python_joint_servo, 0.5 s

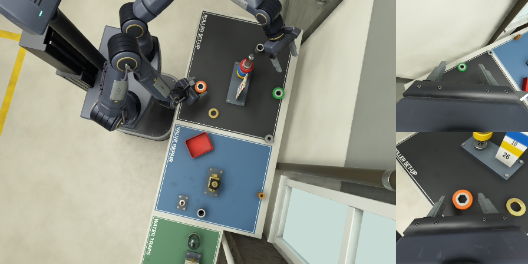R joints -68 54 -48 135 -45 -44 35, 380 38 45, 44 55 -71, 78 -63 0, 78. L joints 23 48 60 64 -53 52 -7, 703 152 270, 60 -37 -71, -53 -85 0, 78. Torso joints 464. Base. Camera 451 -286 1252, -2 9 -100, 97 23 0
right.servo_j([-1.187, 0.939, -0.843, 2.361, -0.793, -0.768, 0.616])
right.gripper.move(0.078)
left.servo_j([0.410, 0.835, 1.038, 1.115, -0.922, 0.910, -0.115])
left.gripper.move(0.078)
torso.move(0.464)
base.move(0.000, 0.000, 0.000)

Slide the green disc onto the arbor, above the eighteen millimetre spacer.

right.servo_j([-1.186, 0.942, -0.842, 2.361, -0.790, -0.771, 0.614])
left.servo_j([0.401, 1.121, 1.063, 0.997, -0.964, 0.840, -0.384])
